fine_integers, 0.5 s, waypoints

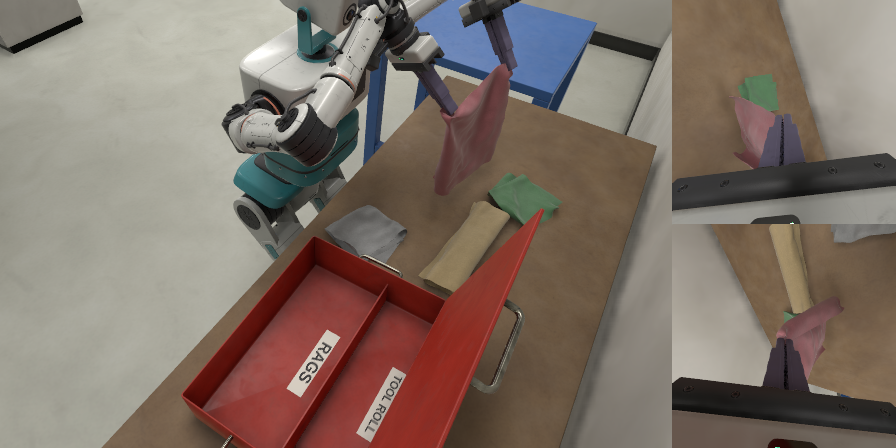R 418 6 323, 61 23 -76, -76 44 -47, 2. L 461 219 337, 64 -14 -76, 73 -19 65, 2. Base. Camera 704 -803 904, -38 53 -76, 81 59 1
41790,598,32330,-13588,20290,-2027,187,46135,21924,33665,19903,15612,6023,188,0,0,0

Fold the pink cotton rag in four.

40072,1531,28891,-13428,20362,-807,6,46514,20724,35856,22247,13519,8996,0,-10,-3,2
